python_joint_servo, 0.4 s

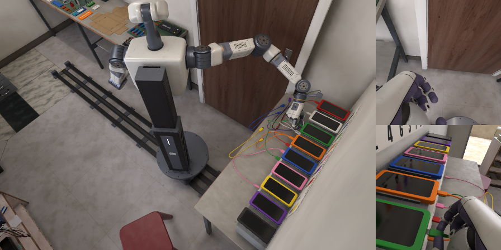R joints 74 57 126 70 38 52 -51, -89 -765 918, -32 -34 -88, -76 66 2, 0, tips 17 37 106, 18 58 109, 7 45 63, -10 43 56, -22 41 51. L joints 15 27 -27 126 52 -96 54, 366 64 946, -51 -44 -74, -86 21 47, 14, tips 17 -26 106, 17 -67 108, 7 -43 74, -10 -40 66, -21 -39 60. Torso joints 768. Base. Camera -869 -352 2104, 53 15 -84, 12 -99 -10
right.servo_j([1.299, 1.001, 2.195, 1.215, 0.672, 0.914, -0.897])
right.gripper.move(0.000)
right.move_thumb(0.017, 0.037, 0.106)
right.move_index(0.018, 0.058, 0.109)
right.move_middle(0.007, 0.045, 0.063)
right.move_ring(-0.010, 0.043, 0.056)
right.move_little(-0.022, 0.041, 0.051)
left.servo_j([0.257, 0.472, -0.472, 2.203, 0.906, -1.682, 0.949])
left.gripper.move(0.014)
left.move_thumb(0.017, -0.026, 0.106)
left.move_index(0.017, -0.067, 0.108)
left.move_middle(0.007, -0.043, 0.074)
left.move_ring(-0.010, -0.040, 0.066)
left.move_little(-0.021, -0.039, 0.060)
torso.move(0.768)
base.move(0.000, 0.000, 0.000)

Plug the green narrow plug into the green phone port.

right.servo_j([1.269, 1.021, 2.215, 1.175, 0.664, 0.920, -0.879])
right.move_thumb(0.023, 0.064, 0.085)
right.move_index(0.026, 0.029, 0.083)
right.move_little(-0.021, 0.042, 0.052)
left.servo_j([0.259, 0.469, -0.476, 2.206, 0.901, -1.685, 0.953])
left.gripper.move(0.015)
left.move_thumb(0.017, -0.026, 0.107)
left.move_middle(0.007, -0.043, 0.075)
left.move_little(-0.021, -0.039, 0.059)
